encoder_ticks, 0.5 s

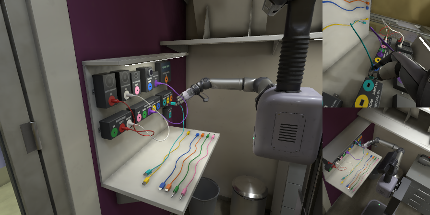R joints 124 89 56 97 -40 -42 -119, 532 -329 221, 80 1 -60, 5 99 9, 0, tips 12 31 105, 14 45 106, 6 37 55, -8 36 48. Torso joints 803. Base. Camera 143 675 534, 42 -86 -30, -90 -43 -4
3463,3066,2683,3157,1597,1572,690,0,12,31,105,14,45,106,6,37,55,-8,36,48,803,0,0,2048

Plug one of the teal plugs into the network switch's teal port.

3455,2971,2676,3052,1610,1531,740,0,13,41,102,15,35,103,6,37,55,-8,36,48,803,0,0,2048
